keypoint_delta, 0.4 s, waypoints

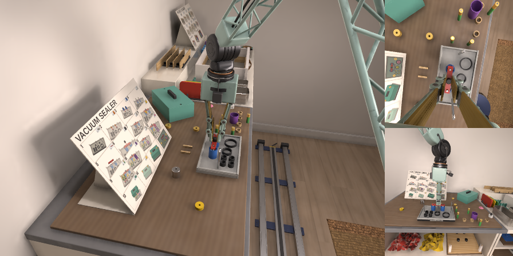R 102 568 822, 0 100 0, 98 0 -20, 16. Base. Camera 674, 1 55 84, 100 -2 0

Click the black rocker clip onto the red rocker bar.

R500499500490500502510500498 B500500500
